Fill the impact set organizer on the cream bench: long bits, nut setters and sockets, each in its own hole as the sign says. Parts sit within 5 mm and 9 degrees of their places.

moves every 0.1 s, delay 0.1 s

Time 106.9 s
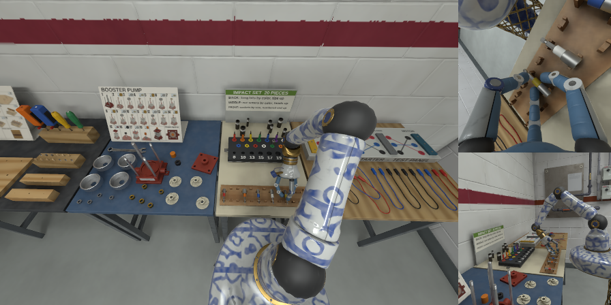C551 R568672332498578438502562578022t500481647i517510647m484509647e568558322

hold
Rt500504500i497498500m503499500
Rt500506500i495497500m504498500
Rt500506500m505497500
Rt500506500i495497500m505497500
Rt500500499i497498500m505497500
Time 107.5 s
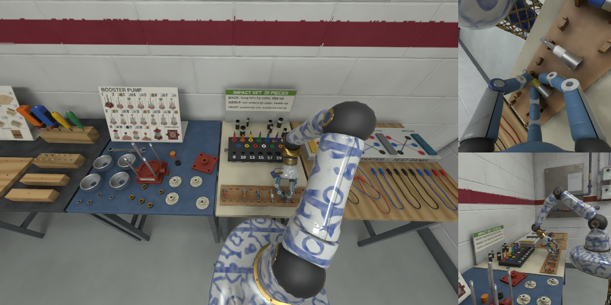C551 R568673332498578438502562578014t500486647i513508647m487508647e568558322

Rt500503498i497498498m503499498
Rt500505497i494497496m505497496
hold
Rt500504499m505498498
Rt500503499
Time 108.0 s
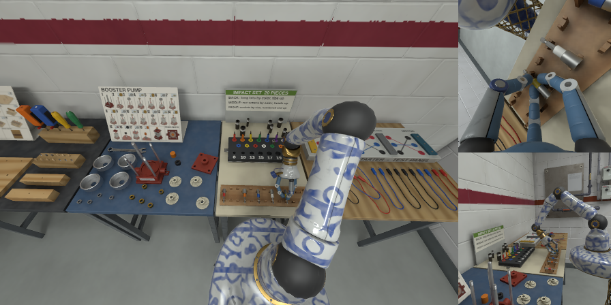C551 R568673332498578438502562578010t500488646i512506647m488506646e568558322

Rm505499498
R500499500
R499492502502500500500
R496485506505500501500
R491483516511500501500i494499498
R486485526515499500500m506499498
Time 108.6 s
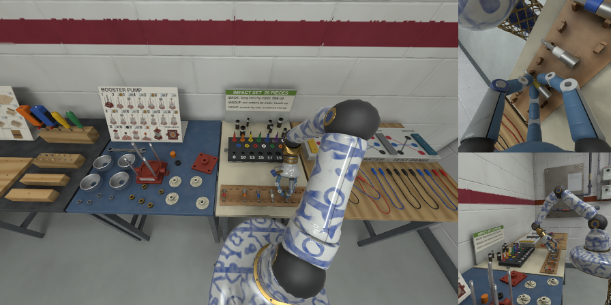C551 R567669333498580441501559580009t500489646i512506646m488506646e567555319

R482487531517498500500t500501500
R481489533518498501500
R481491533519499501500
R481492533519499501500m506499497
R481493533519499501500
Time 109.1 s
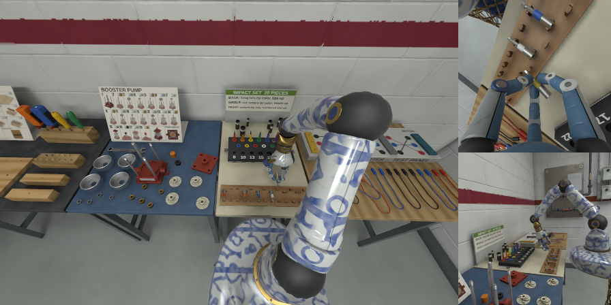C551 R557663352499596472499528596010t500489646i512507647m488506647e560545311

R481493533519499501500
R481494534519498501500
R482494534519498500500
R482495533519499500500
R481496533519499501500i493499497
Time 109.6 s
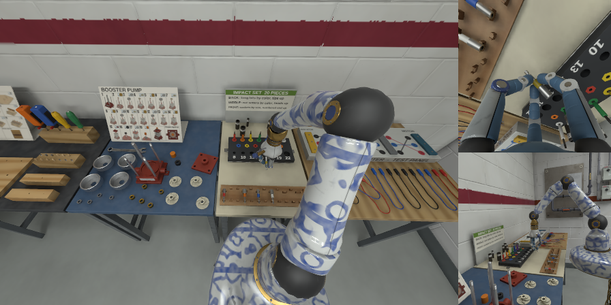C551 R547660372499600506496494600009t500489646i512507647m488506646e555542308

R481497534520498501500
R482497534520498501500
R482498534519499501500
R481499534519499501500
R481501534519498500500
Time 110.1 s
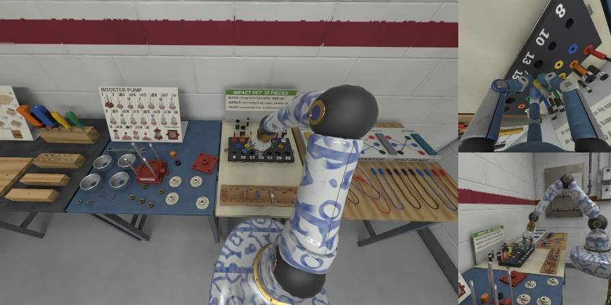C551 R538658389497593537494463593009t500489646i512507647m488507646e549542310

R482504531518498500500
R486508523514499501500
R492511514510500500500
R498509506506500500500
hold
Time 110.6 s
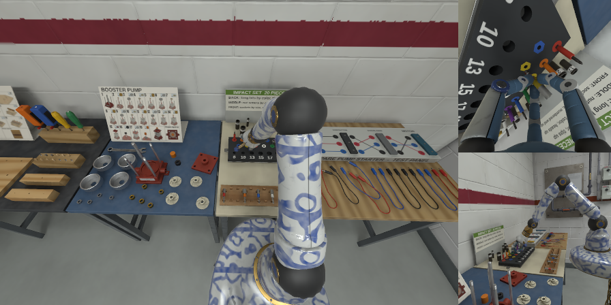C551 R530661404495579560492439579009t500489646i512507647m488507646e533547316

hold
R501500500
hold
hold
hold
hold
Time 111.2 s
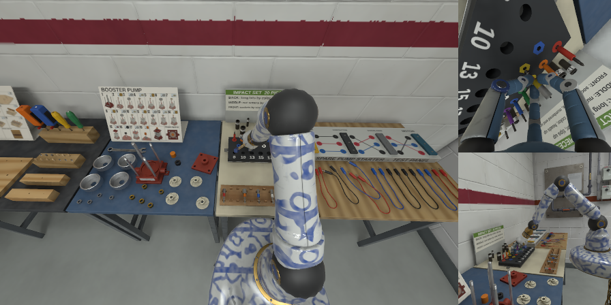C551 R530662405495578562492438578009t500489646i512507647m488507646e532548316

R500501499504500500500
R500503498509500500500e478505500
R499503497511500501500
R500502498510500501500
R501501499506500500500
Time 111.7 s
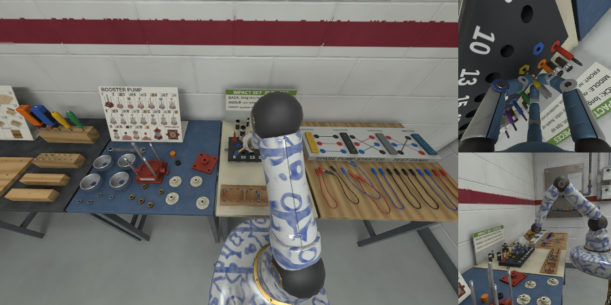C551 R530663404494570571493429570009t500489646i512507647m488507646e526549317

R500501500503500500500
hold
hold
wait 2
R500501500499500500500
R500502500
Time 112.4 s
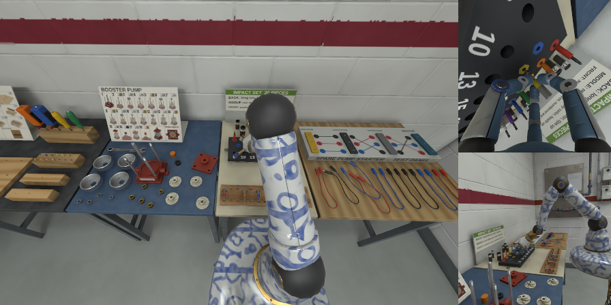C551 R530663404494567574493426566009t500489646i512507647m488507646e523551317

R500502500
R500504500
R500505499
hold
hold
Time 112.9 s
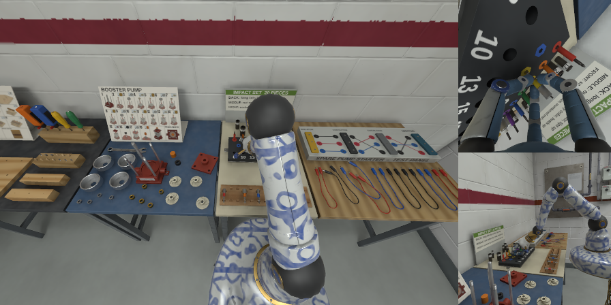C551 R530665404494567574493426567009t500489646i512507647m488507646e523552318

R500500500
hold
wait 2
R500502500
R500504500
R500504500
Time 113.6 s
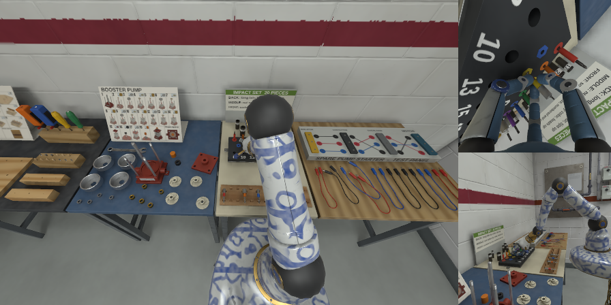C551 R530666404494568573493426567009t500489646i512507647m488507646e523552319

R500503500t500500499i495499498m505499498
R501502500t500500499i498500499m502500499
R500502500t500499500i501500500m499500500
R500501500i501501500m499501500
Rt500498501i502501500m498501500
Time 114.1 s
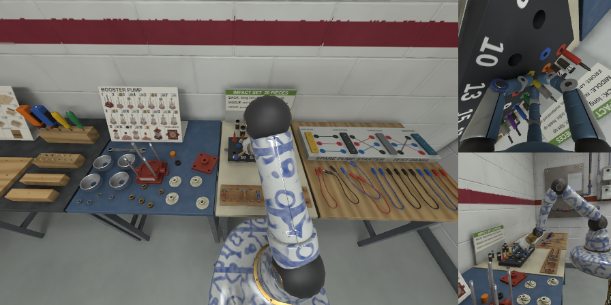C551 R530667404494567574493426567012t500488646i513507647m487507647e523553320

Rt500497501i502502500m498502500
Rt500493500i504503500m496503500
Rt500494500
Rt500494500i502501500m498501500
R500499499t500494501
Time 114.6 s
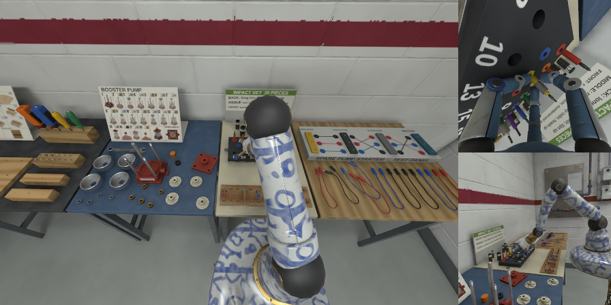C551 R530667404494567574493426567020t500484645i517510647m483509647e523553320

R500497498t500494502e496498497
R501490494t500494502
R501483490498500500500t500493502i501501500m498501500
R504483484492501500500t500498500
R507488479485501500500t500501500m499501500
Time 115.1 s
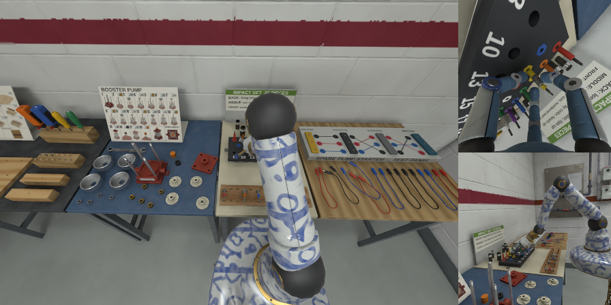C551 R530662401494569572493428569027t500477647i517510647m482510647e523550316

R509492477482501499500
R512494476481501499500
R512497475481501499500
R513497475481502499500
R511497475481501500500
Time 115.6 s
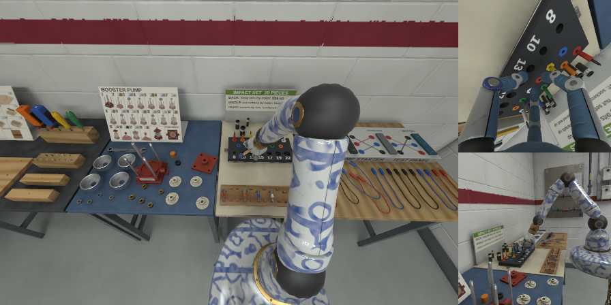C551 R536660386497590543495457590027t500478647i518511647m482511647e546540307

R510499475481501500500
R511500475481501500500
R510501475480501500500
R510501475481501500500
R511502475481501500500
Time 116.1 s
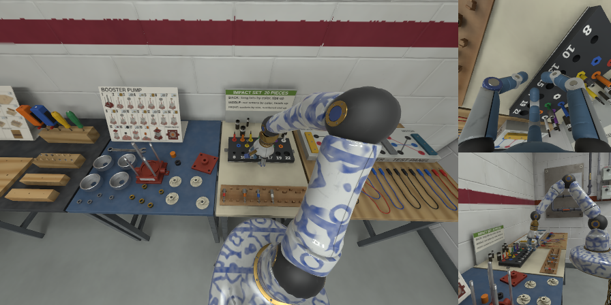C551 R541659372498599513496487599027t500478647i518511647m482511647e556541306

R511502475481502500500
R510502476481502500500
R510503475480501500500
R511504475480501499500
R511504475481502499500
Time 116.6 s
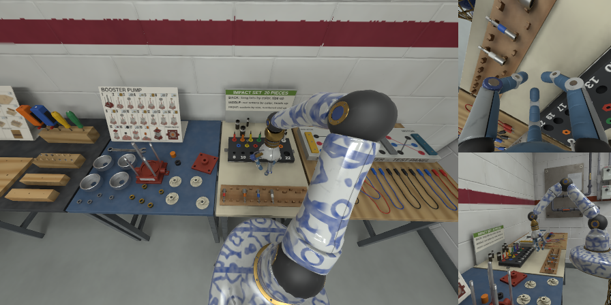C551 R547661358498598478499522598027t500478647i518511647m482511647e561545310

R510505475482501499500
R509506475482501500500
R508506477482501500500
R507507480484501499500
R504508485488501499500
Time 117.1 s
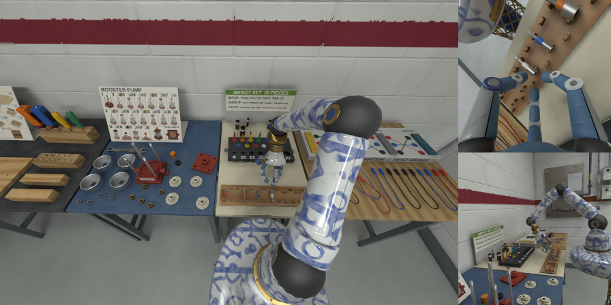C551 R552663343498585448501552585027t500478647i518511647m482511647e564552318

R501505492
R500502497498500500500
R500500499
hold
hold
hold
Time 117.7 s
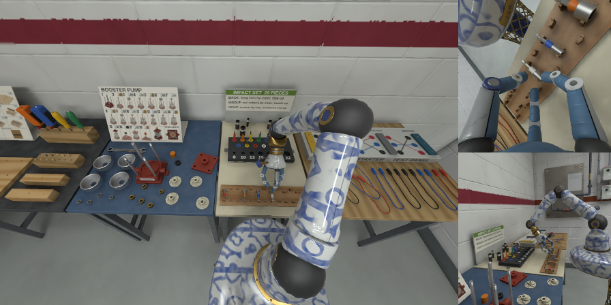C551 R553665340498581441502559581027t500478647i518511647m482511647e565556321

R500503495
R500508489
R500511487
R500513489
R500513493
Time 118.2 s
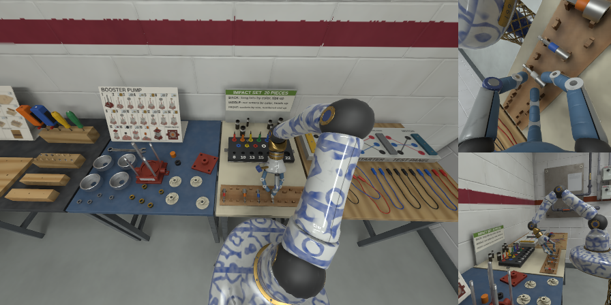C551 R553668336498581441502559581027t500478647i518511647m482511647e565556321

R500510496
R500505498
hold
Ri501501500
Rt500504500i497499500m502500501
Rt500506499i495498500m504499500
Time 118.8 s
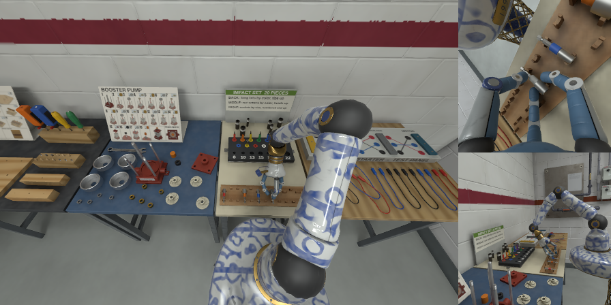C551 R553672334498581441502559581025t500479647i518510647m482509646e566557322

Rt500506499m504499500
Rt500506500i495497500m505498500
Ri500500499m501500500
Rt500501499i496498498m504499498
Rt500502497i493497496m506497496
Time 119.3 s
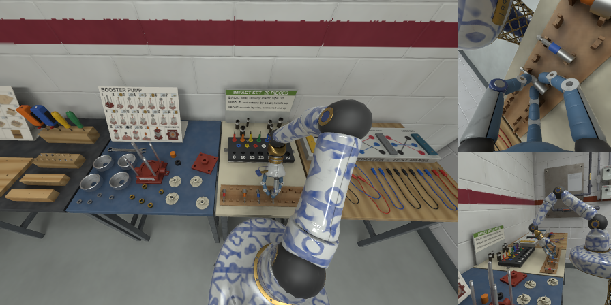C551 R553672334498581441502559581016t500486647i515508647m485508647e566557322

Rt500502498
hold
Rt500501500m506499498
hold
R500499500i493499498
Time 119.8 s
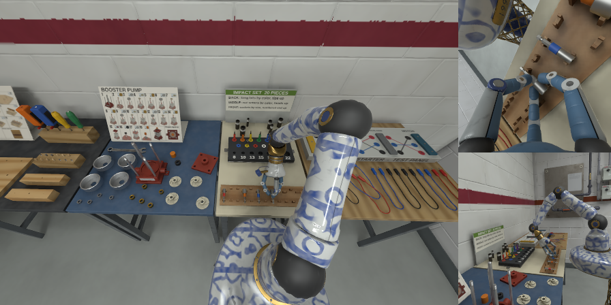C551 R553672334498581441502559581014t500487645i514507646m486507646e566557322

R500493501502501501500
R500486504504501503500
R501484511509502505500i494497498m505498498
R501485519513503507500
R501487524515504508500
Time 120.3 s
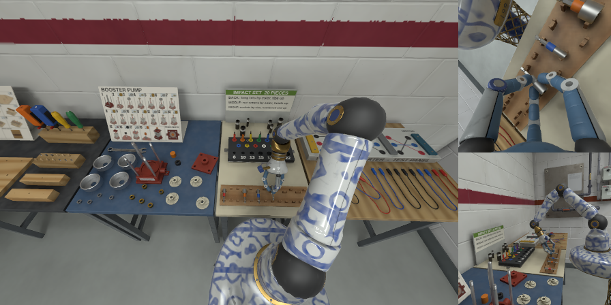C551 R553667338492586449501551586014t500487645i514507647m485507646e567553318

R501490526516506508500
R501491528517507507500i495499497e511491482
R500491529518507505500e510492483
R500492529518508503500e506492485
R500493529517509502500e502492487
